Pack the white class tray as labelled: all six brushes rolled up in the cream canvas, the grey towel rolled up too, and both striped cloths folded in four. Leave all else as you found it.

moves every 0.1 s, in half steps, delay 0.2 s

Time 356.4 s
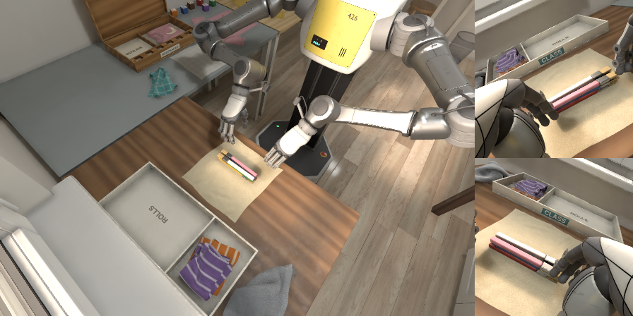C556 R511679396521597488437504423074t511506634i525596636m507596635r488597632e475643500 L541678374486597519566495575073t511494634i525404636m507404635r488404632e641602349

R504498501 Le496502501
hold
L502498501
hold
hold
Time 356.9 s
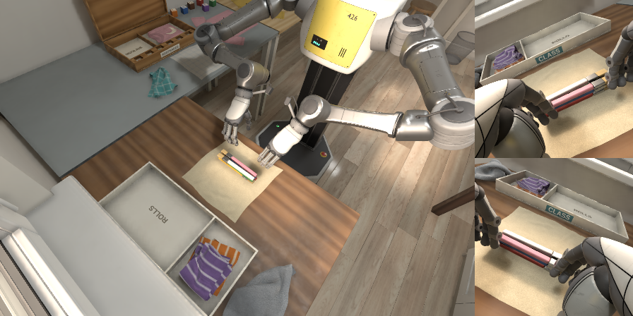C556 R513680396522597488436505423074t511506634i525596636m507596635r488597632e475644500 L538680376485597519564495577075t511495634i525404636m507403635r488403632e640603349

R500498500 L502498501
L503498499
hold
L502498501
hold
hold
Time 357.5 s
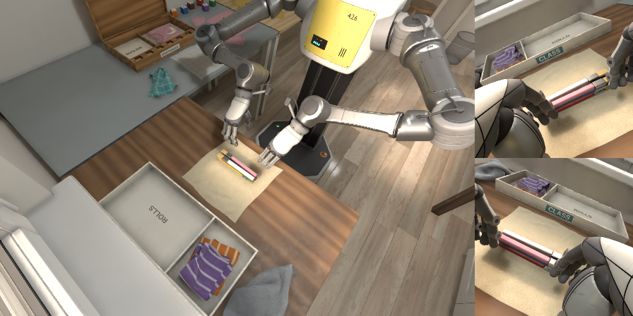C556 R513680396522597489436505423074t511506634i525596636m507596635r488597632e475644499 L538680375485597519564495577075t511495634i525404636m507403635r488403632e640603349

R500514500 L502514501
R500528500 L500528500
R500534500 L500532500
R500530500500500500500 L500530500502500501500
R502524501 L499526502
R502520501 L501520503
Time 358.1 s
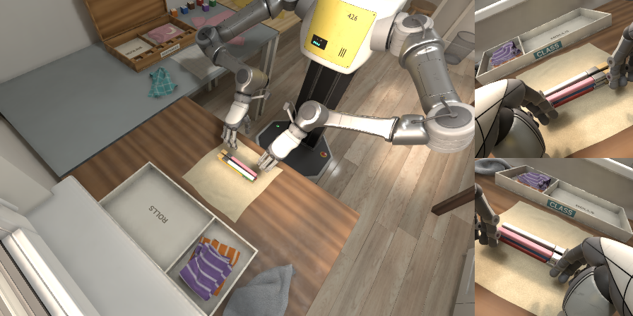C556 R512687396522597489436506423074t511506634i525596636m507596635r488597632e477648500 L538687375485597520564495577075t511495634i525404636m507403635r488403632e640609349

R502514501 L502514501
R501508503 L502508501
R503504505 L503504505
R506504508 L506502508
R510504514500500500500 L510502514498500499500e496500501
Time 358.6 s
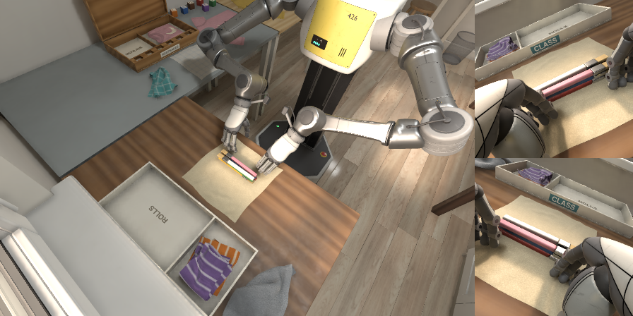C556 R513690396522597488436505423074t511506634i525596636m507596635r489598631e478650501 L538690375484597520564495577075t511495634i525404636m507403635r488402631e640612350

R513504517497500501500r500498500 L515502518497500501500
R515504519497500501500 L515502519
R517502520497500501500r500497500 L515502518499500502500
R515502518497500501500m499500500 L515504518497500503500r500502500
R514504515495500503500 L513504517494500504500t500499500
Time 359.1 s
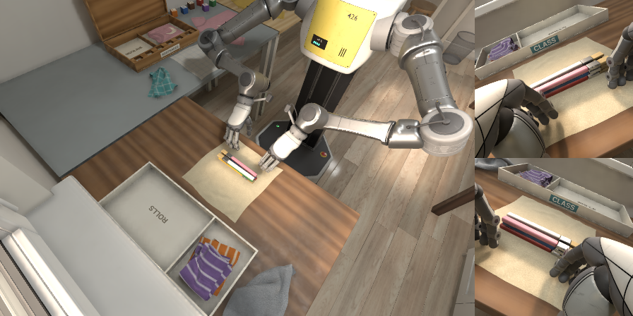C556 R516691399520597486436502423075t511505634i525596636m507597635r489598631e479652504 L541691379483597517564498577076t511495634i525404636m507403635r489402631e641613350

R513506517492500506500t500503500i500499500m500498500r500496500e504510514 L513506517492500506500t500499500
R513506517491500508500t500508500i500496500m500496500r500495500 L513506517491500508500m500501500
R513508517489500509500t500511500i500495500m500496500 L515506518491500510500
R515508518486500510500t500497500i500501500m500500501r499502500 L515508518488500511500e506530506
R515510518486500512500r499504500 L513510517486500512500m500501500e506536508
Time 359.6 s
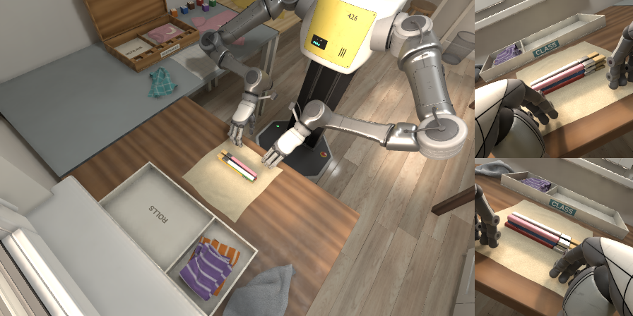C556 R518692403513597478437491423065t512512634i525593636m507595635r489594631e480656509 L544692382476597509564508577075t511494634i525403636m507403635r489403631e644620351

R516512516485500514500m500501500 L513510517483500513500e505540510
R516512516483500513500r500501500 L513512517482500515500m499502500e507542511
R513512517483500513500 L513510517482500515500
R509508511489500509500 L508506513489500509500
hold
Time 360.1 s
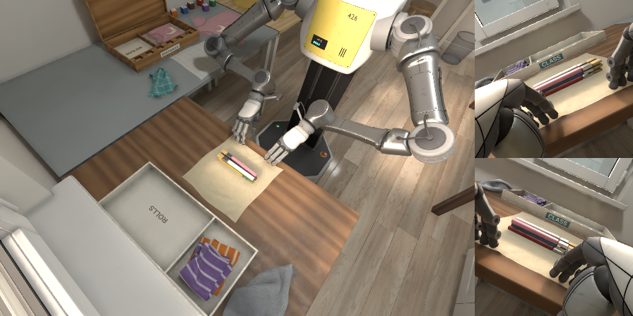C556 R522694407501593463439472426074t511506634i525596636m507598635r488597631e485664516 L547694386464593494561528574075t511494634i525403636m506403635r489403631e646630353

Rm499498500
Rm499497500 Lm501500500
R501500503500500500500t500498500i500502500m499499500r500501500 L502500501499500502500t500502500i500499500m501498501r500498500
R500498500495500503500 L500498500496500505500
R499496497492500506500t500497499i500503499m500501500r500503500 L499496497492500506500i500498500m500497500r500498500
R497496497491500508500i500503499m500503500 L497496497491500508500t500503500i500497500m500497500r500497500
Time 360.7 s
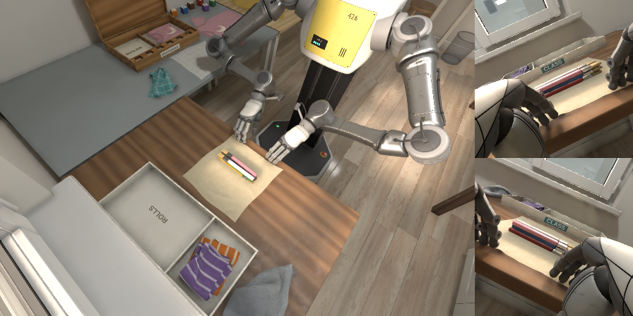C556 R522695407499592461440468427076t511505634i525597636m506597635r488598631e487665517 L547695386462592492560532573076t511495634i525403636m507403636r489402631e646632354

R494496494494500506500t500498500i500503500r500502500 L496496494494500506500r500498500
R493498489495500503500t499496500i500504500m500504500r500504500 L492498491495500503500t499504500i500496500m500496500r500496500
R490500486497500501500t500500501i500500501m501500500r501500500 L488500486497500501500t500502500i500498500m500498500r500498500
R486502485497500501500t500498500i500502500m501503500r500503500 L485502482499500502500t499505500i500495500m500495500r500495500e494494498
R483502482i500501500m500502500r500501500 L485502481499500502500t500503500i500498500m500498500r500497500e492490498
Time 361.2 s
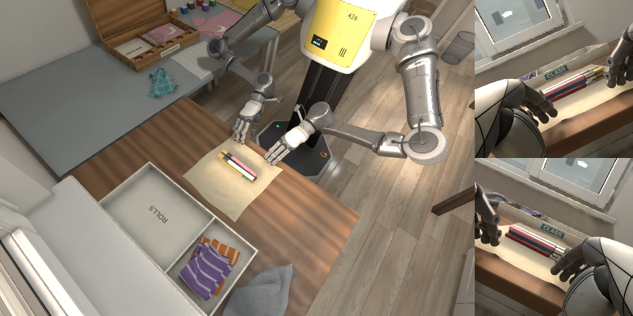C556 R520694404495589456441461429085t510501634i525602635m506601635r488602631e487666517 L545694384458590486559539571085t510499634i525398636m507398636r489398631e646634354

R485502482t499495500i500505500m500505500r500505500 L485502481t499505500i500495500m500495500r500495500
R487502483t500498500i500502500m500502500r500502500e494492486 L487502483t500502500i500497500r500497500
R490504486499500502500t499496500i500503500m500504500r500504500e495494488 L489504488t499503500i499496500m500496500r500496500
R492504491t499496500i500504500m500504500r500504500e498496493 L492504493
R497502497500500500500m500504500 L497502495
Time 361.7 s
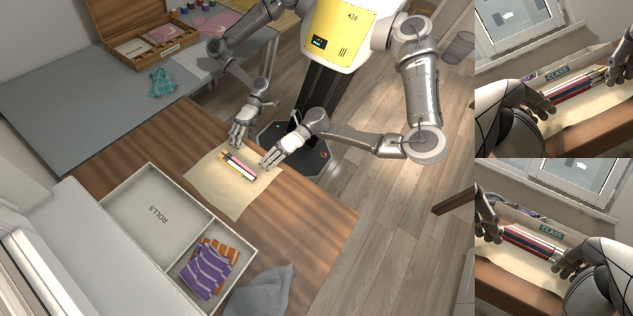C556 R516696399494589455442460429091t510497634i525605636m507605635r489605631e486665515 L541695378457589486559539571097t509505634i525392636m507393636r488392632e644632354

R498502499i500501500 L501502498m500499500
R500504500501500498500 L500504500501500498500t500496501i500502501m499500500
R500504500503500499500t500501500 L499504502503500499500t500500499i501500500r500501500
R500502500503500499500t500504501i500498501m500498500 L499502502503500499500t500498500i500501500
Rt500500499i500499500r500499500 Lt499493502i500503501m500502500r500504500
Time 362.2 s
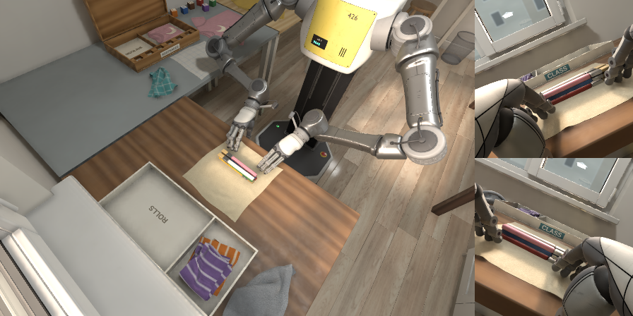C556 R515697398495589455441461429099t509493634i525609636m507609635r489609631e486664514 L540697377458590486559539571098t509505635i524391636m506391636r488390632e644633354

R502502501501500498500t500501500m500499500r500497500 Lt500485503i500506501m500505500r500505500
R501502503t500506501i500497500m500497500r500494500 Lt500485502i500505501
R503500503t500515502i499492501m500494501r500494500 L503502503t499486501i500506501m500506501
R504500506t500514502 L504502506t499487500i500505500
R506500506500500500500t500515500i499492501m500493500r500496501 L504500506t499488500m500506500
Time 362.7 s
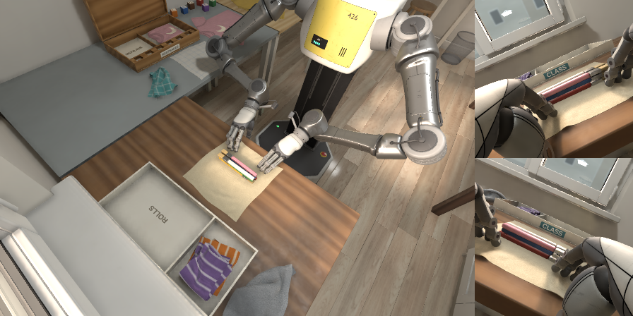C556 R515697398495590456441462429092t510498635i525605636m507609635r489607631e486664514 L540697377458590487559538571084t511495637i525398638m506392635r489394631e644633354

R506500508t499515500i500493501m500492500r500496501 L506500506500500500500t499489500i499505500
R506500508500500500500t499513499i500494500 L506498508t499490499i499505500m500507500r500503500
R506498508499500502500t499513499i500494500m499492500r500495500 L506496508500500500500t499491499i499505500r500503500
R504498506500500500500t499512499i500494500r500495500 Lt498491499i500505500m500506500r500503500
Rt499512498i500494499m499492500r500494500 Lt499491499i500505500m500506500r500504500
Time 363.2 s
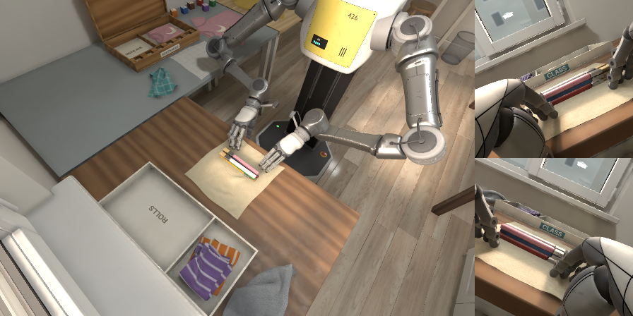C556 R516697400494589455442460429073t512511636i524596637m507604635r489603631e487665516 L542697379457589486559539571072t512488636i524403637m507395635r489396631e645634355

Rt499512498i500493499m500492500r500494500 Lt499491498i500505499m500506500r500504500
Rt500512498i500494499m500491500r500493500 Lt499491498i500505499m500506500r500504500
Rt500509498i500495499m500489500r500491500 L500500500t499490498i500505499m500508500r500505500
Rt500504499i500499499r500489500 Lt500492498i500505499m499510500r500507500
Rt500504499i500499500r499489500 Lt499497499i500502499r500510500
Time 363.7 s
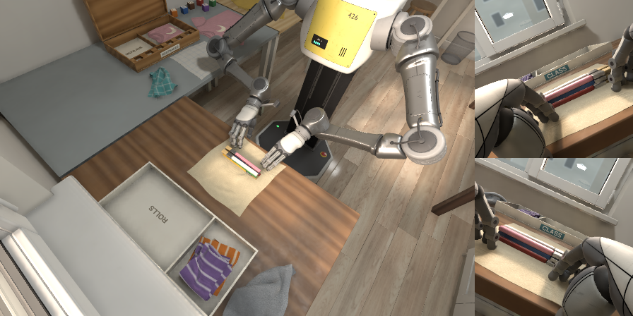C556 R517696400494589455442460429063t513514635i525588636m507598635r489597631e487665516 L542696379457589486559540571064t513485635i524409636m507400635r489401631e645634354

Rt500504500m499492500r499490500 Lt500497499i500502499m499510500r500512500
Rt500504500i500501500 Lm500509500
Rt500502500 Lt500498500i500499500
R504506506i500502500m500495500 L504506506t500498500r500508500
R508508509t500502500r500492500 L509506511
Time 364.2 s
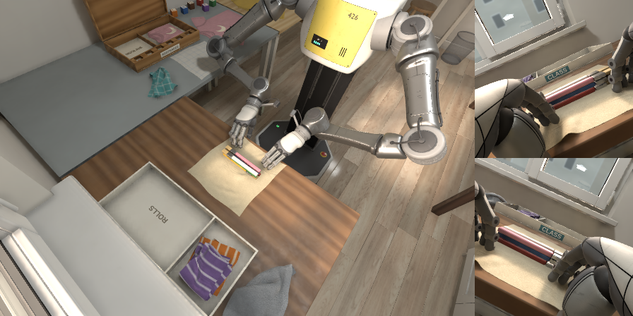C556 R516696400494589454442459429063t512512634i525587635m507594635r489593631e487665516 L542696379457589485558540570061t512487634i524413635m507406636r489408631e645634354

R510508514t500501500 L512506514t500499500e500502500
R512506514t500498500i500502500m500497500r500496500 L514506515t500503500i501498500m499504500r499504500e500502500
R512506514t499495500i500505500m499500500r499502500 L512506514t499506500i501495500m499501500r499498500e502504501
R514506515t499492500i500509500m499503500r499506500 L512506514t499509500i500492500m499497500r499493500e503506503
R512506514t499492500i500508500m499504500r499507500 L512506514t499509500i500492500m500496499r499491500e503506503
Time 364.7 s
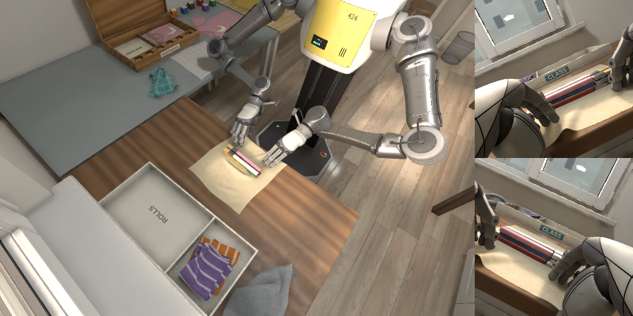C556 R518696403493589454442459429065t512511634i525591636m507595635r489594631e487666517 L544696382457589485558540570064t512488634i525410635m507405636r489407631e645634354

R512504514r500506500 L514504515m500498499e504504501
R512502514 L512502516r500498500
R512500514r501500500 L510500514r501502500
R510500509m500496500r500498500 L507500511m499502500
Rr500497500 L504500506m499503501
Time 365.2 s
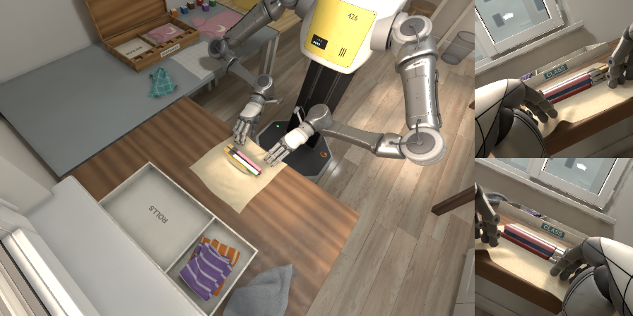C556 R521696406494589455442460429081t511503634i525598636m506602635r489602631e489668520 L547696385457589486559539571080t511497634i525402635m507399635r488399631e646636355

Rm500495500 Lr500502500
Rm500495500 Lm500504501
Rm500494500 Lm500505500
R502502501504502501500 L501502503499498497500
R502504501507504504500m500494500e500498481 L501504503496498492500m500506500
R504506501506504506500m499493500r500499500 L499504502496496492500
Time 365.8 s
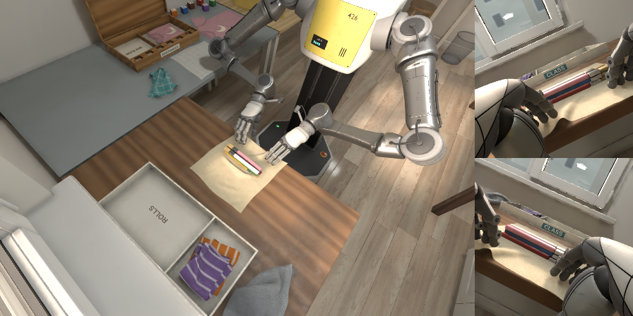C556 R522696407494589455442460429080t511503634i525598636m507601635r489600631e489668519 L547696386457589485558540571080t511497634i525402635m507399635r489401631e646636355

R502506501504504506500 L499504502496496492500m499507500
R501506503506502502500m499492500
Lm499507500
R501504503503500499500m499491500 Lm499508500
R503504503m499490500 L503504503
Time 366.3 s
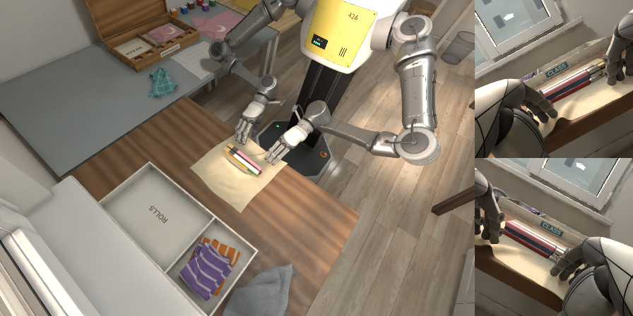C556 R522697407489590459442460429080t511503634i525598636m507601635r489599631e489668516 L547697386462590481559540570080t511497634i525402635m507399635r489401631e643637356

R503504505 L504504506m499509500
R504504506m499490500 L504504506
R504506506m499490500 L506504506m499510500
R506506508m499490500 L506504506
R506506508 L506504506
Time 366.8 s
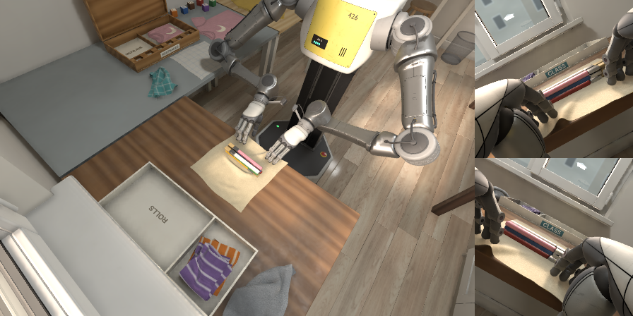C556 R522697407488590459442460429080t511503634i525598636m506600635r489599631e490668516 L548696387462590481559540570080t511497634i525402635m506399635r489401631e643637356

R506506508m499489500 L506504508m499510500
R508506509 L508504509
R509506511 L508506509m500510500
R509506511 L510506509m500510500e498500499
R510506509m500488500 L509506511
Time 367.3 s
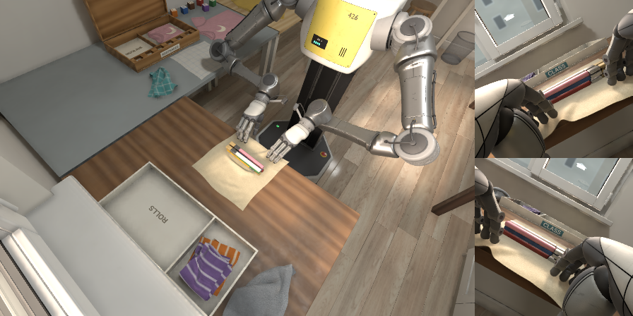C556 R524697409488590459442460429080t511503634i525598636m506600635r489599631e490669517 L549696388462590481559540570080t511497634i525402635m506400635r489401631e643638356

R510506509 L509504511m500511500
R509506511 L509504511
Re497498501 L508506509
R503506505
Rm499488500
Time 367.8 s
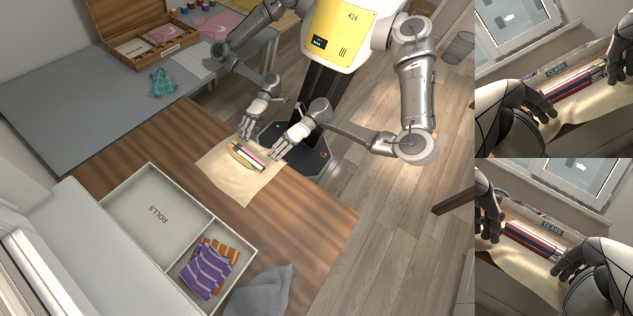C556 R526696411488590458442460429079t511503634i525598636m507599635r489599631e491670518 L551696390461590481559540570079t511497634i525402635m507401635r489401631e643639357

Lm499511500
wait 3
Rm499489500e490488493 Lm499511500
Re470466476
Re457448463
Re455438456
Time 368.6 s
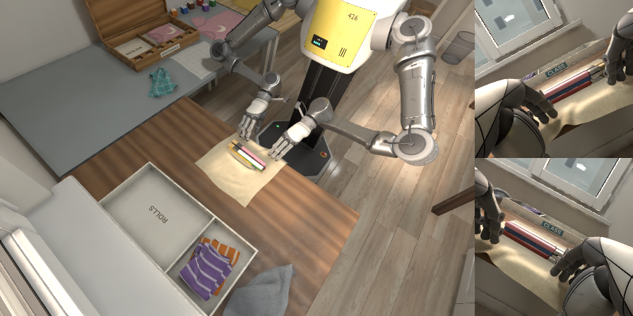C556 R526696411488590458442460429079t511503634i525598636m507599635r489599631e488667516 L551696391461590480559540570079t511497634i525402635m507401635r489401631e643639357

Re460436454
Re464438455
Re477456467 Lm499511499
hold
hold
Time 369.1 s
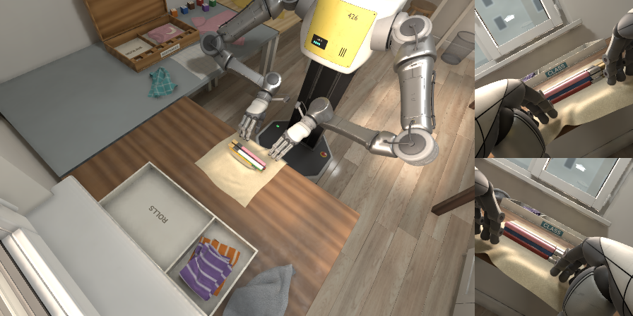C556 R526696411488590458442459429079t511503634i525598636m507598635r489599631e478652505 L551696391461590480559540570079t511497634i525402635m507401635r489401631e643639357

hold
R497504501496500499500m499493500 L501500498501500503500m499508500
R496500499487498500500t500501500i500499500m500497500 L499496496501502509500t500498500i500502500m500503500r500502500
R496498499484496503500t500504500i500498500m500499500r500496500 L497494495498504512500t500492500i500506500m500502500r500506500
R495496496486498506500t500501500i500499500m500502500r500499500 L497492495496502511500t501486500i499509500m500501500r500507500
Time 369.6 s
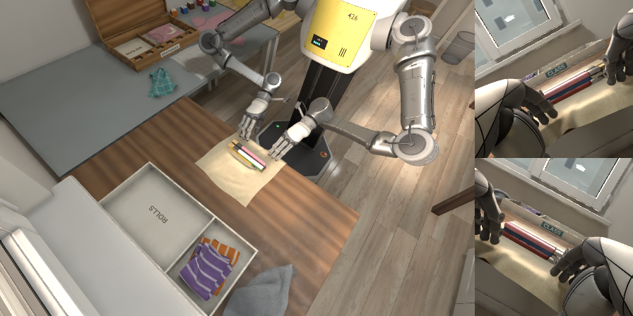C556 R525696411488589455442457430078t511503634i525598636m506596635r489599631e478652507 L551696390460589480558542570077t511497634i525402635m506405635r489401631e645639357

R496496494487498508500 L496494494493500510500t501485500i499510500m500504500r500507500
R497500495487500508500t500501500i500499500m500500499r500499500e503504499 L496498494491500508500t500503500i500499500m500501500r500499500e496502501
R495502496486500510500t500504500i500498500m500498500r500496500 L496500494491500508500m500499500
R494500494486500510500t500501500i500499500m500499500r500499500 L494500494491500510500t499505499i501498500m500501500r499500500
R496502494488500511500r500499500 L494502494491500510500t500500499i501500500m500501500r500501500
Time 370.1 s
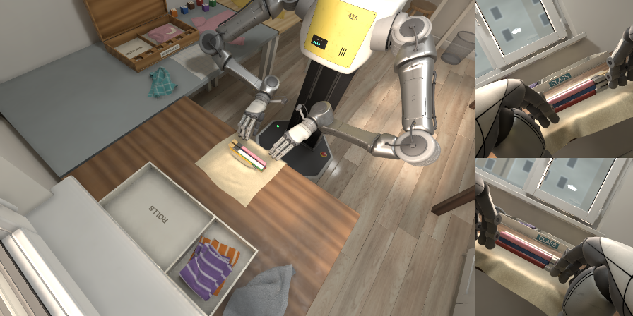C556 R524696409483581444447444436075t511506634i525597636m506596635r489597631e479654508 L549695388451584476555551566062t512487634i524410635m506408635r489408631e645641357

R496502494488500511500t500505500i500497500m500498500r500498500 L496502492489500507500t500499500i500502500
R496502494486500510500t500501500i500499500m500499500r500499500 L496502492489500507500t500498500i500503500m500503500r500503500
R494504494486500510500t501503500i500496500m500495500r500496500 L494500494491500510500t500494500m500501500r500506500
R494506492486500510500t500503500i500496500m500495500r500496500 L494500494491500510500t500499500i500501500r500501500e493504502
R494506492486500512500t501504500i500496500m500495500r500495500 L494502494489500509500t500497500i500504500m500503500r500502500
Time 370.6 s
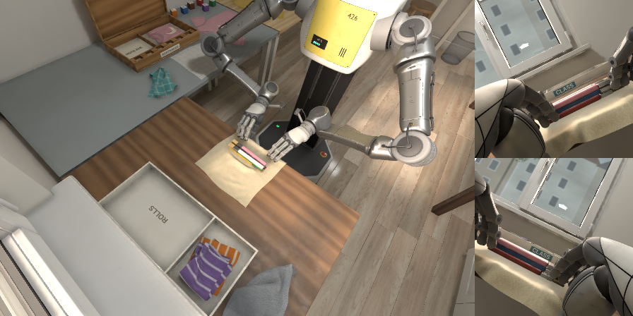C556 R522696407475571435453432444069t512509634i525594636m506594635r489594631e481657508 L547695386445577469551561561062t512488634i525411635m506410635r489409631e645644359

R494506494486500512500t501504500i500495500m500496500r500496500e506506489 L492502491489500509500t501496500i500505500m500505500r500505500
R494506494488500511500t500501500i500499500m500499500 L494502492489500509500i500505500r500505500
R497502495494500506500t500507500i500496500m500498500 L497500495t501496500i500504500m500505500r500505500
Rt500501500i500499500 Lt500499500i500501500m501500500r500502500
Rt500503500i500498500 Lt500492500i499505500m500502500r500505500
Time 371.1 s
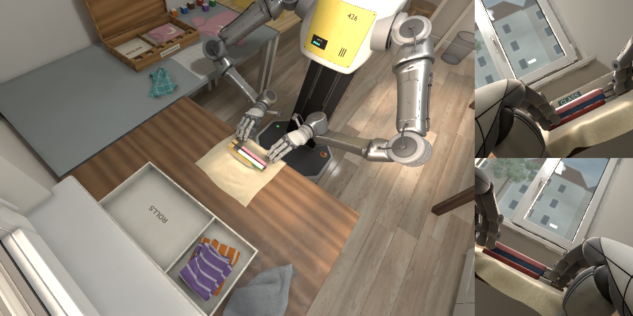C556 R519697404468560427461421452058t512513634i525588636m506588635r489588631e483659506 L545696383439569461545570555051t513482634i525416635m506414635r489416631e643645360

Rt500499500 Lt500499500i500501500m500502500r500501500
Rt500499500 Lt500495500i500504500m500503500r500502500
Lt500502500i500498500r500498500
hold
Li500498500
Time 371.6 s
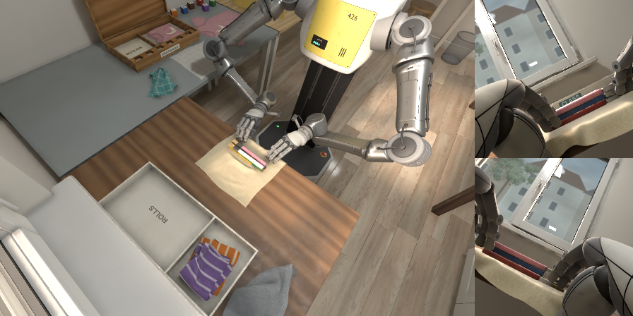C556 R520698404468560427461421452055t513516634i524586636m506587635r489587631e483659506 L545696383439569461545570555042t514478634i525421635m506418635r489419631e643645360

hold
Rt500501500i500499500m500499500r500499500 Lr500501500
R501496503501500498500t500503500i500498500r500498500 L501498503503500499500t500498500i500501500r500504500
R501494503506500496500t500501500i500499500r500499500 L501494503503500497500t500500501r500502500
R501492503509500492500t500503500i500497500m500497500r500497500 L501492503506500496500t500499500r500502500
R504490501509500492500t500505500i500497500m500498500r500494500 L501492503506500496500t500493499i500504500m500502500r500504500
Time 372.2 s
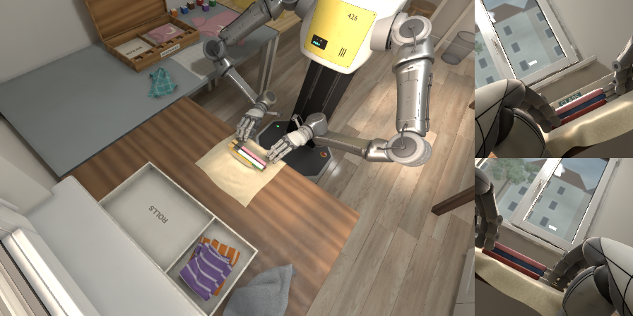C556 R519697404469562428460423451052t513517634i524585636m506586635r489586631e483659507 L545695383440571462546569556044t514479634i525419635m507418635r489420631e644645359

R504490501508500494500t500500499i500499500m500499500r500498500 L502494501506500496500t500497500i500502500r500502500
R501490503508500494500t500502500i500497500m500497500r500498500 L501492503506500496500t500498500i500504500m500505500r500501500
R501492503509500492500t500502500i500498500m500499500r500496500 L501494503506500494500i500501500m500501500r500502500
R501492503509500492500t501509499i500495499m500498499r500495500 L501494503506500494500t500493499i500504500m500501500r500504500e498484493
R501492503509500492500t500501500i500498500m500498500r500499500 L502494501508500494500t500499500i500502500m500502500r500502500
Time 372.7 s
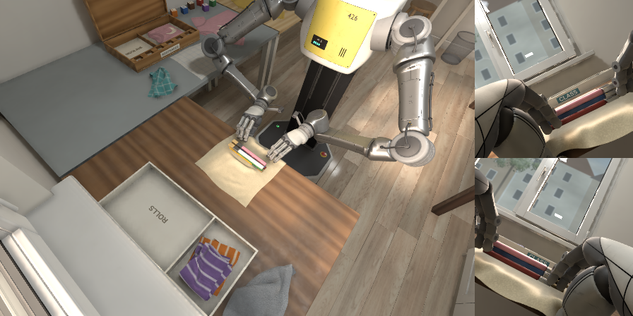C556 R520696405474570433454430445045t514520634i524581636m506582635r489581631e481657508 L545694384444575467549563560037t514475634i525423635m507422635r489423631e644643358

R501492503508500494500t500502500i500497500m500496500r500499500 L502494501508500494500i500501500m500501500r500501500
R504492501508500494500t500501501i500497501m500496501r500498500 L501494503506500496500t500495499i500504499m500503500r500503500
R502492501509500492500t500503500i500497500m500495500r500497500e492486493 L501494503506500496500t500499500i500502500m500501500r500502500
R501492503509500492500t500501500i500499500m500499500r500496500e489484494 L502494501506500494500t500498500i500503500m500505500
R501492503509500492500t500506499i500495499m500498499r500494500 L502492501506500494500i500499500m500501500r500502500
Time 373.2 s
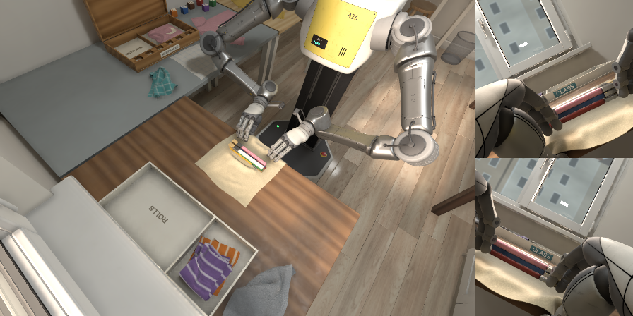C556 R520694405479577439450438439035t514525634i524576636m506577635r489577631e479654507 L545693384448580472553557564028t515470633i525427635m507424635r489428631e645640357

R499492502509500492500t500501500i500497500m500498500r500498500 L501494503508500494500t500502500r500501500
R499492502509500492500t501503500i500496500m500496500r500498500 L500494500508500494500t500499500i500503500m500502500r500502500
R502492501509500492500t500503500i500497500m500496500r500498500 L500494500506500494500t500497500m500505500r500502500
R502494501509500492500t500501500i500499500m501500500r500497500 L502494501506500494500r500502500
R502494501509500492500t500507499i500496499m500499500r500495500 L502496501508500494500t501497500i500503500m500504500r500502500e498482493
